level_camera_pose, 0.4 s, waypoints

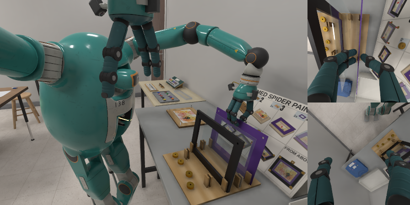R -35 69 302, 0 100 0, 42 0 91, 126, tips 0 -75 146, 12 74 147, -12 74 147. L 319 306 575, -10 99 -3, 95 11 31, 9, tips 0 13 145, 12 -12 146, -12 -13 146. Base. Camera 1264, 0 37 93, 100 1 0
R491517325500600500542500591126t500500500i500500500m500500500 L580577394490599497595511531009t500500500i500500500m500500500 B500500500

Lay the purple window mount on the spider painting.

L580577394490599497595511531000t500493500i500508500m500506500
